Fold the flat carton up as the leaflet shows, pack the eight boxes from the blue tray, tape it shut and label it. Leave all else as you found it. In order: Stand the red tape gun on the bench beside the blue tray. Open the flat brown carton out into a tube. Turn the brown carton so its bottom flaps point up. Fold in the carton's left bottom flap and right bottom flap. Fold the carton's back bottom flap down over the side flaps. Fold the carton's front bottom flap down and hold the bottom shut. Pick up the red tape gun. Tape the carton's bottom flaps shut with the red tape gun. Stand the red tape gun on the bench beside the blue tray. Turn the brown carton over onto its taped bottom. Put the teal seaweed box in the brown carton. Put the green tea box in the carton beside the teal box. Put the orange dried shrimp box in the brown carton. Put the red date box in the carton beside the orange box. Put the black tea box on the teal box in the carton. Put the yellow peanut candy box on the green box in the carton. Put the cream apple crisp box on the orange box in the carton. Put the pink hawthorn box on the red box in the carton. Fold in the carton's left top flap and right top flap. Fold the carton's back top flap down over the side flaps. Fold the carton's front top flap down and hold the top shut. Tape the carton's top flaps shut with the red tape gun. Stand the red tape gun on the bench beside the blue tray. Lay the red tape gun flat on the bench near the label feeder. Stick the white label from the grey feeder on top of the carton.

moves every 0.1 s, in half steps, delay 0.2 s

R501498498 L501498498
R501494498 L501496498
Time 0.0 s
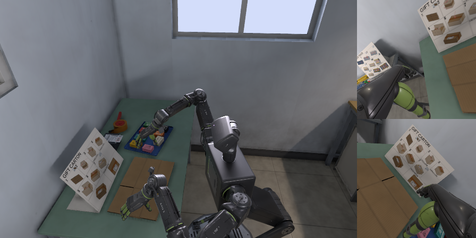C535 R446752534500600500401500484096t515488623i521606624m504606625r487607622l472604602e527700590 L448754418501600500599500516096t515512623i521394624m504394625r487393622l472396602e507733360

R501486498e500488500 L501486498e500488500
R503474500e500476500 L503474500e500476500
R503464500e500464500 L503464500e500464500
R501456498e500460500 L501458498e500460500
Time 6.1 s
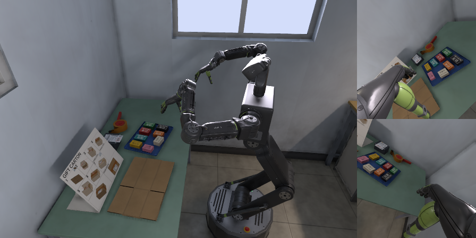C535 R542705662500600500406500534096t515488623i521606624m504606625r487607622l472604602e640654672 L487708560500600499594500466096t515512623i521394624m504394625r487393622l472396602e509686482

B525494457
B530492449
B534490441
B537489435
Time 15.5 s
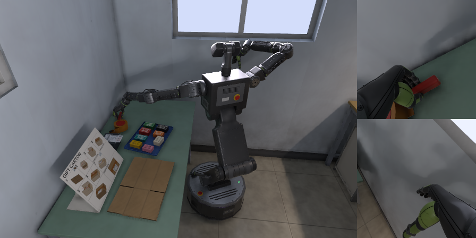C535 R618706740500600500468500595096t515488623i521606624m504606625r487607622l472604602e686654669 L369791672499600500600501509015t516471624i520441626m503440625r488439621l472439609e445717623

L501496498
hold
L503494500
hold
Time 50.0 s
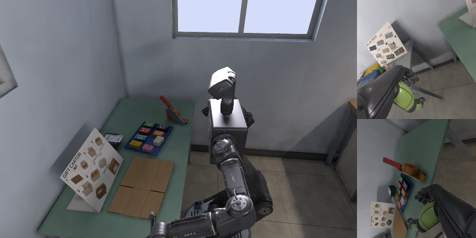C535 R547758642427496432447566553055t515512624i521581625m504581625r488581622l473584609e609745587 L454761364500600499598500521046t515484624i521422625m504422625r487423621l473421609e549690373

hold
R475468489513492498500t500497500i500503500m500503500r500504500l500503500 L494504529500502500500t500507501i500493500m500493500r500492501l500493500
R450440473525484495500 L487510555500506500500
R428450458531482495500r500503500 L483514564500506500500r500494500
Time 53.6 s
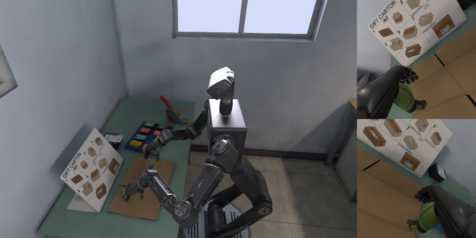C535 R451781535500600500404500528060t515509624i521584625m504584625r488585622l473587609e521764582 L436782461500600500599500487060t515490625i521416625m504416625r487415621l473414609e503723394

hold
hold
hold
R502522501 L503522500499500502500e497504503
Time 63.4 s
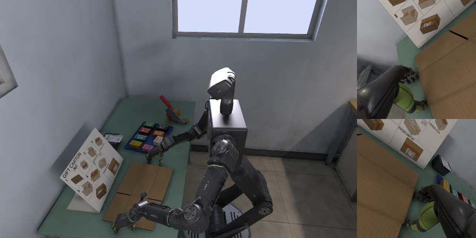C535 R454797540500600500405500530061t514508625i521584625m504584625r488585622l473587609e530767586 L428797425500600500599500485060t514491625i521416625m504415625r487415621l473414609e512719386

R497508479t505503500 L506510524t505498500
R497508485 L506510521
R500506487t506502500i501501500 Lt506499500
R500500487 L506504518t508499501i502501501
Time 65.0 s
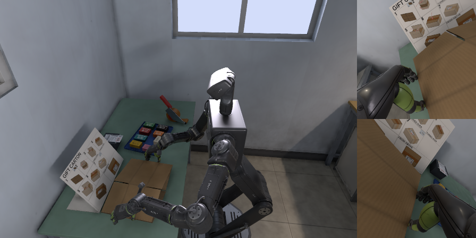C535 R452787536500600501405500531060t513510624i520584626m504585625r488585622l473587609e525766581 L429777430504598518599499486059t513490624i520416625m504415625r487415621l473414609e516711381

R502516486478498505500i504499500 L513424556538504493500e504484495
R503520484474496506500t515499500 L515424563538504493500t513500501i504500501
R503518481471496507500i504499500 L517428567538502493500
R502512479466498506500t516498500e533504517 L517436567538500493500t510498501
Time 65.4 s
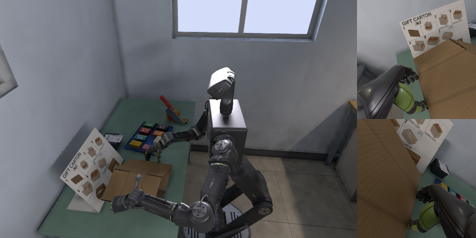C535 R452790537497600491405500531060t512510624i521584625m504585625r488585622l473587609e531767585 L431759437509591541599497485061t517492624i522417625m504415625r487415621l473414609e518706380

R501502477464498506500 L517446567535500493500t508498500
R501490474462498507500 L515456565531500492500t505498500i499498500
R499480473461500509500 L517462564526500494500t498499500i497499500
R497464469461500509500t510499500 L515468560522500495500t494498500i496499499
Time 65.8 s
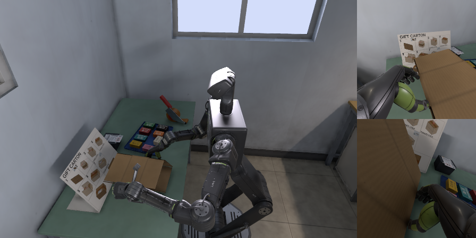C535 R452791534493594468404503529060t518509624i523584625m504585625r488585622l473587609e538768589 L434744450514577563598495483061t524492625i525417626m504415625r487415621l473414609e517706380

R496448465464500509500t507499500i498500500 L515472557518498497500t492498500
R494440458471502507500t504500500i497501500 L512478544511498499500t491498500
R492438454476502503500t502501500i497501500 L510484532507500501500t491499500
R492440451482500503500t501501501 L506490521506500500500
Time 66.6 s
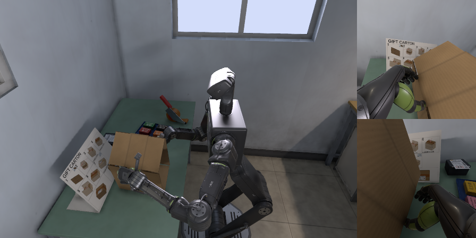C535 R448771516485574435404505527061t521508625i521584625m504585625r488585622l473587609e534769580 L437735465518563576598494482059t513490624i521415625m504415625r487415621l473414609e515707381

R501488493t498501499e492500491
Rt499500499i500499500m500499500e498500499 Lt503501501i500501501
Rt499510499i500494500m500496500 Lt503501501
Rt500520498i500489499m500494499
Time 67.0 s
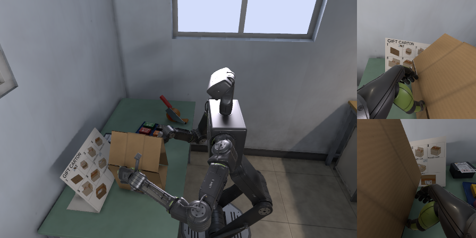C535 R447765510485572433404505527060t516509625i521584625m504585625r488585622l473587609e531769577 L437734466518562577598494482059t512490624i521415625m504415625r487415621l473414609e515707381

Rt500515499i500492500m500496500 Lt503501500
R502496501t500492500i500505500m500503500 Lt503499500
Ri500510500
R502496501i501510500 Li500499499
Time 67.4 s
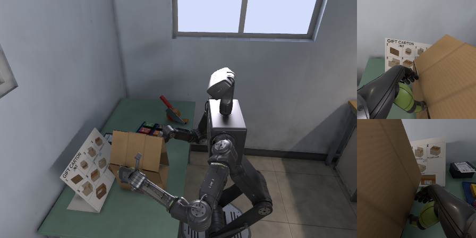C535 R447765510485572433404506528038t516525623i521576625m504580625r488585622l473587609e531769577 L437734466518562577598494482061t514492624i521416626m504415625r487415621l473414609e515707381

Ri501506500 Lt502499500
Rt500497500
hold
Ri501500500
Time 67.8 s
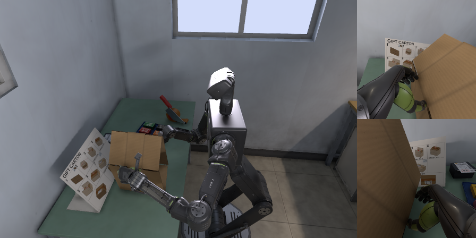C535 R447765510485572432404506527061t515510624i521587625m504584625r488585622l473587609e530769577 L437734466518562577598494482060t516491624i521415625m504415625r487415621l473414609e515707381

R504514511503500500500i500499500 L503502500502502501500
R508542528510500498500i500498500 L501508493506504505500t500500499
R510564537515500497500t501500500i500498500 L499512489508504506500t499500500i500501501
R510572537518500497500i500498500 L499514489509504505500
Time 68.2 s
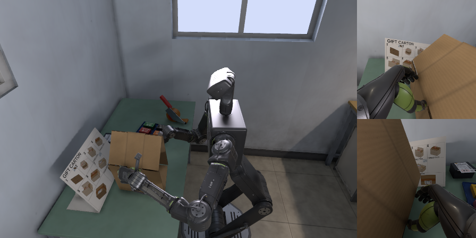C535 R447767512485574434404505528062t514509624i521587625m504584625r488585622l473587609e533769579 L437735466518561577598495481060t517491624i521415625m504415625r487415621l473414609e516708381

R507572529518502497500t501501500i500498500 L499514489510504501500
R504572520520500496500 L498512490511502496500
R504564514515498497500i500498500 L499510492511500491500
R505550515508498499500e508498515 L501510496512500489500i500500499
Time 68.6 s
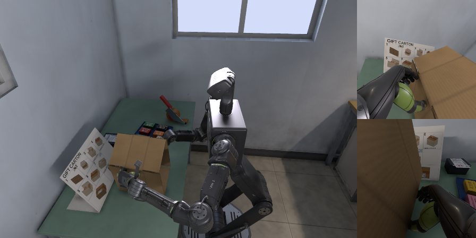C535 R449783519487582444404504529061t515509624i521585625m504584625r488585622l473587609e538770582 L437738463519555581598498478060t515491624i521416626m504415625r487415621l473414609e517711381

R506520521496496499500e508492531 L502512501514500486500
R505484528479492500500 L502516507516498482500
R503464524469494500500 L504516511516496482500
R503462515466500497500 L505518512513496482500
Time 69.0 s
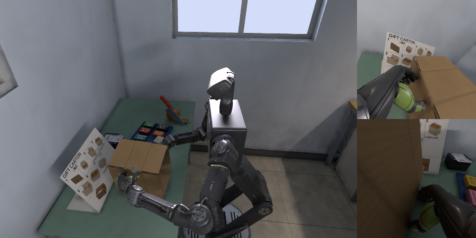C535 R450792523490583445404505526060t515509624i521584625m504584625r488585622l473587609e540768589 L436741462524545586597491478060t515491624i521416625m504415625r487415621l473414609e516714382

R502464507464504493500i500501500 L502518510511498483500
R502466501464506490500 L502522507511498483500
R502468501464506490500 L504520508511496483500
R502468504462506492500 L505520510510496485500e496508505
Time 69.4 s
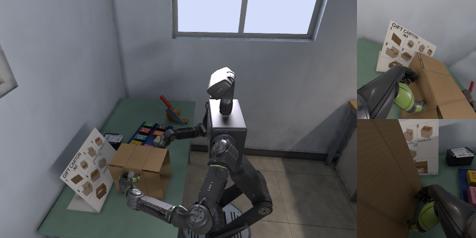C535 R450783525492566425404515524060t515509624i521584625m504584625r488585622l473587609e543767593 L437744464527533590596480478060t515491624i521416625m504415625r487415621l473414609e515717384

R502470504465506491500 L505522510510496485500e496508505
R502470501465508491500 L504522511510496485500
R502474501464508490500 L504530511510496485500
R502478501464510490500 L505538510511496483500
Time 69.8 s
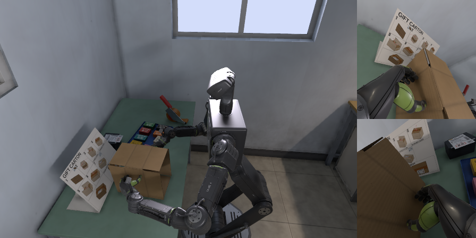C535 R450776524491544411406527523060t515509624i521584625m504584625r488585622l473587609e546767594 L437749466528522594593470479060t515491624i521416625m504415625r487415621l473414609e515720385

R504482501467512490500 L506544508511494481500t499500500
R506484500468514488500 L505548507510492482500e507542516
R504486498467512490500 L505548507511492483500e510548519
R503486497468512491500 L505548510511494483500e509546521
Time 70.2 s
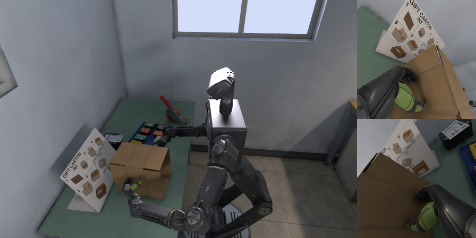C535 R450771524486520403411539522060t515509624i521584625m504584625r488585622l473587609e551768591 L438758468527510596589459480060t515491624i521416625m504415625r487415621l473414609e515727388

R502490494475510492500 L505538512509494487500e506536518
R499492489485506496500 L507524516504496493500e507526514
R499496489494502498500 L505510515500498497500
R502498491 Lt501499500
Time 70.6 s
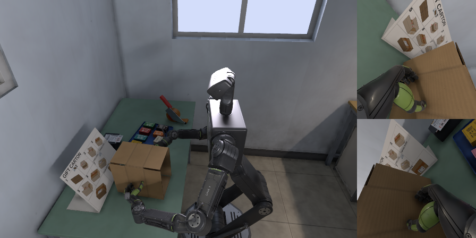C535 R450768522478501402415549520060t515509624i521584625m504585625r488585622l473587609e554770586 L439767470523500597585451481060t515491624i521416625m504415625r487415621l473414609e517735392

L505500512500502500500t500498500i500499501
hold
Lt499497500
Li499499500
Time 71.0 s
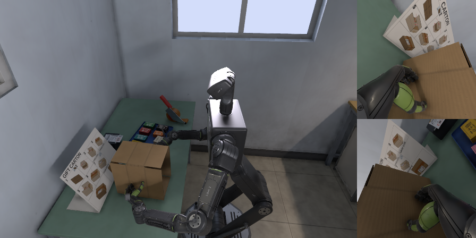C535 R450768522478500403416550520061t515508624i521584625m504584625r488585622l473587609e554770586 L438768470522500598585450481061t516492624i522416625m504415625r487415621l473414609e517735392

R502496491m501500501
R501494490 L507496514498502499500
R502480488496500492500t501502501m501500502 L507482516498502490500t498497500
R505456491494500479500 L509458521494502479500
R508444496495500469500 L512442526493502471500
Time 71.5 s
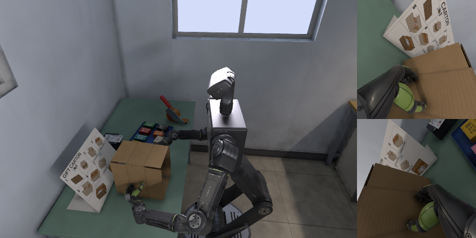C535 R450767522477500403416551520061t515508624i521584625m504584625r488585622l473587609e553770585 L438767470522500598584449481061t515491624i521415625m504415625r487415621l473414609e516734391

R512444502493500465500 L515442531493502465500
R513452506491500464500 L519450537491504464500i500501500
R517462511491500464500t501503500m499501500 L521460544491504464500t501498500
R520472514491500464500 L521468547491504464500i500502500m500501501
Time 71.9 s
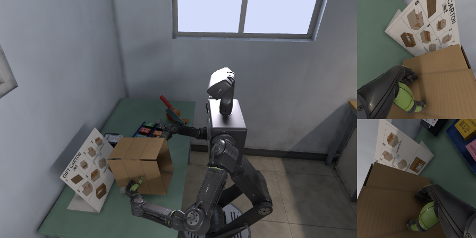C535 R451757524477500403430570517061t515508625i521584625m505584626r488585622l473587609e548770586 L439757472522500597570430484060t514490624i521414625m504415625r487415621l473414609e512723388

R520476514491500464500 L524472546491504464500t501499501
R520478514491502464500 L524476546493504465500m500502501
R521480515491502464500 L524480549493504465500
R523486517491500464500 L525484550491504464500
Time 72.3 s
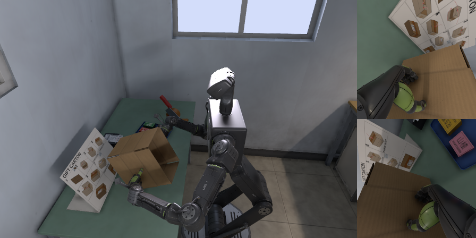C535 R455751530475500403452587512060t515509625i521584625m504585625r488585622l473587609e543768589 L442751477524501597548413489060t515490624i521416625m504415625r487415621l473414609e507718389

R523492519491500464500 L527490552491504464500
R523496519491500464500m500499501 L527496555491504464500
R523498519491500464500 L527496555491504464500i500499500
R521502518491500464500 L527498552491504464500t499499500e460490529
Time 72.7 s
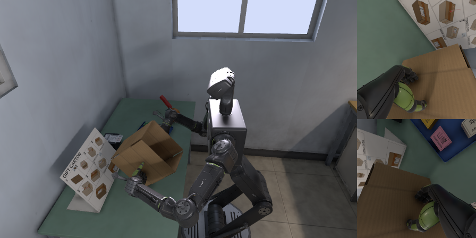C535 R459749536473500404477597506060t515510625i521584625m504585625r488585622l473587609e541766594 L446750484525500597523403494059t516491625i521416625m504416625r487415621l473414609e501716392

R521506515491502464500m501499501 L525504550491504464500
R518510513490502463500 L525508548490504463500
R515514510489500464500 L525512545490504463500t498498499m501500501
R513516509490500465500t500502500e498490514 L523514543491504464500i501499500
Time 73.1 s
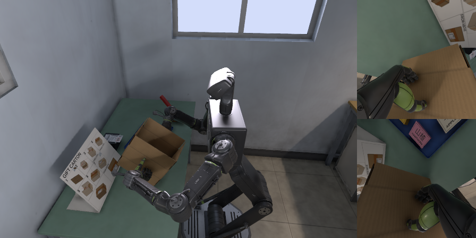C535 R464751543472500404504600499060t515509625i521584625m504585625r488585622l473587609e541765598 L449751491526500596496400502060t516491625i521416625m504416625r487415621l473414609e494715398

R516518509490500465500m500499502e502484528 L522516542491504464500
R515518507490500465500e504482529 L522516542492504467500t498499500
R513520506490502468500e504482529 L522518539493504468500
R510524501492502475500e506488521 L518520534495504475500m499501501
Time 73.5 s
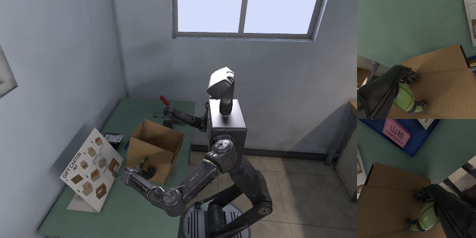C535 R468755548471500404531595491061t515509624i521584625m504585625r488585622l473587609e543761604 L452756496528501596470405510060t516491624i521415625m505415625r487415621l473414609e489716405

R505528494493500484500 L515526529497502482500
R502530488495500490500 L513528522499502489500m499501502
R500532484497500495500 L511530518501502493500t498499501i499500500
R500524484 L511522518t498499501
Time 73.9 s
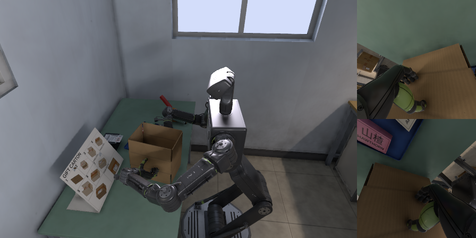C535 R470761551471500404546588486061t515509624i521584625m504584625r488585622l473587609e545760607 L454762499529502596454412515060t515491624i521415625m504415625r487415621l473414609e486719410

R499512486498502499500m501500502 L510508519
Rt501504500m501504502 Lt498495500
Rm501505502 L509498518m500495502
Ri501503500m501507502 Lt498493500i501500500m500494502
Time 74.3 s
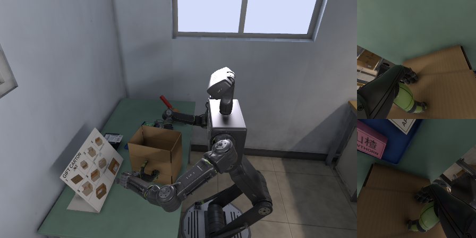C535 R470765551471500404548587486058t515508624i521582625m504579625r488585622l473587609e545760606 L454766499529501596452413515062t515495625i520415625m504420625r487415621l473414609e486721412

R495500485m502508502 L511498518t498492500m500493502
R490500487i501504501m502509502 L515498516t499492500m501492502
R492500494m502509502 L516498509t499492500m501491502
R499500504i500502500m501509502 L510498498t499491500m501490502
R504500514t501500500i500502500 L503498487
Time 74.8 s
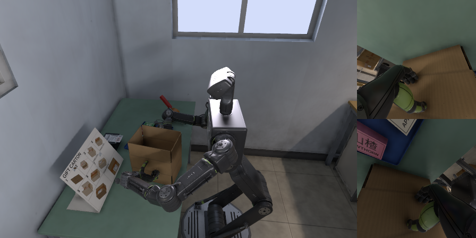C535 R469765551471500404548586485058t515510624i521584626m505582625r488585622l473587609e544760606 L455766499529501596452413515060t514493625i521415625m504420625r487415621l473414609e486721411

R508500525t500498500i500500499 L497498476t501500500m500493500
R509498523t499498500i500499500m499497499 L497498476t501504500m500502499
Rt499498500i500498500m499495499 Lt501505500m500505499
Rm499495499 L501498496m500505499
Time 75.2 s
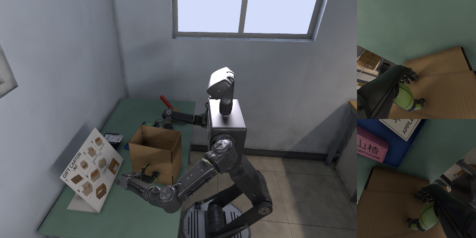C535 R469765555470500405548586485062t516511624i521586625m505590627r488585622l473587609e546759608 L455766496530500595453413515058t514486625i521415625m504410627r487415621l473414609e487721409

hold
hold
hold
R503498500
L503498497
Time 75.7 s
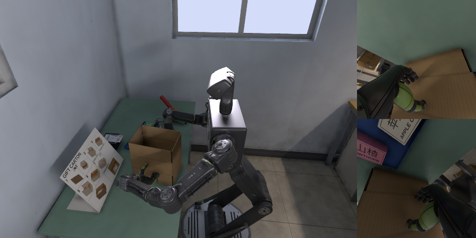C535 R470765555470500405548587485060t515509624i521584626m504585626r488585622l473587609e547759608 L454766495530500595453413515060t515490625i521415625m504415625r487415621l473414609e487721409

L501498496
R501498498
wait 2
R495488506505488510500t500506500i500494500m500494500r500494500l500495500e480484517 L501486493500510513500t500507500i500494500m500494500r500494500l500497500
R488478514509476518500t500512500i500488500m500488500r500488500l500489500e462468533 L499472483499518526500t500518500i500483500m500482500r500483500l500488496
